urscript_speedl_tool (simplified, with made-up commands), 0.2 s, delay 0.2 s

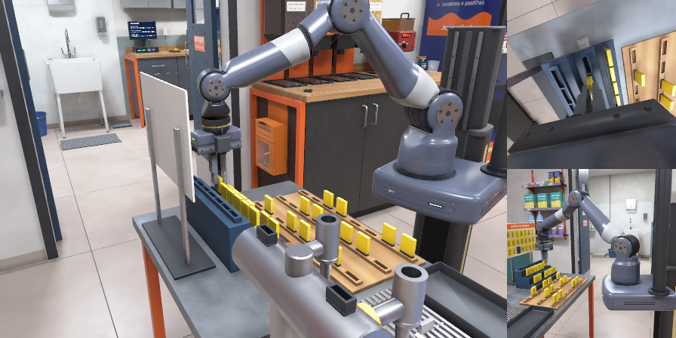R -91 359 894, 0 100 0, 87 0 48, 7. Base. Camera 1281, 0 35 94, 100 1 0

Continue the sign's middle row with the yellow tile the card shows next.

speedl(in_tool([-0.001, 0.002, 0.013, 0.00, 0.00, 0.00]), a=5)
rq_move(255)
set_base([0.000, 0.000, 0.00])
